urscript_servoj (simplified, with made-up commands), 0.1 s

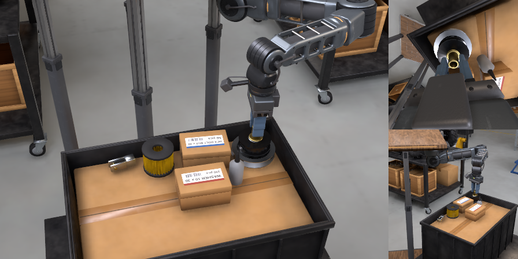R joints 5 101 84 109 78 92 29, 576 -415 1150, -1 0 -100, 57 -82 0, 29. Torso joints 392. Camera 954 -1382 2028, -38 65 -65, 86 51 0
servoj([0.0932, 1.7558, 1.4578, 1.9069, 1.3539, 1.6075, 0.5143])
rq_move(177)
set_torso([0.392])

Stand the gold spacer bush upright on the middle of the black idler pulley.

rq_move(104)
